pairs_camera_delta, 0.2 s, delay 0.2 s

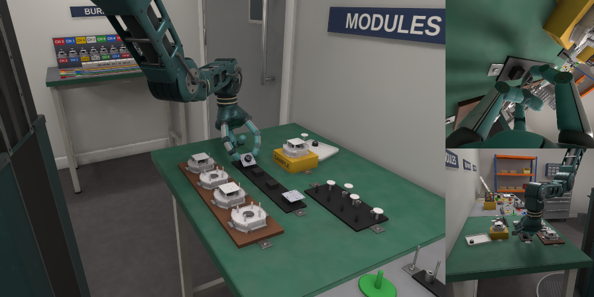R 58 18 912, 30 91 -27, 29 -36 -89, 43, tips 0 29 106, 26 15 153, -27 15 153. Base. Camera 429, -2 -91 -42

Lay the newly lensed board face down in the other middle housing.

position x=-8 y=-41 z=-1 rotation rx=+22.8 ry=-5.0 rz=+9.7 grip=-15 thumb thumb_x=+0 thumb_y=+0 thumb_z=+0 index index_x=-4 index_y=-2 index_z=-1 middle middle_x=+2 middle_y=-2 middle_z=+0 | base forward=+0 left=+0 turn_left=+0.0
